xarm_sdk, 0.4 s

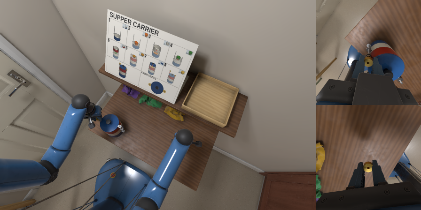R 472 -233 147, 0 0 -100, -86 -50 0, 23. L 388 247 181, -1 0 -100, 59 -80 -1, 22. Base. Camera 293 -184 1037, 36 17 -92, 47 -88 2
right.set_servo_cartesian([472.0, -232.5, 147.5, 179.7, 0.0, -59.9])
right.set_gripper_position(206)
left.set_servo_cartesian([388.2, 246.8, 181.5, -179.6, 0.2, 36.5])
left.set_gripper_position(196)
base.move(0.0, 0.0, 0.0)

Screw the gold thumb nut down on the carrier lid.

right.set_servo_cartesian([472.1, -232.6, 147.6, 179.7, 0.0, -59.9])
right.set_gripper_position(149)
left.set_servo_cartesian([387.8, 246.0, 181.1, -179.6, 0.2, 1.2])
left.set_gripper_position(162)
base.move(0.0, 0.2, 0.0)
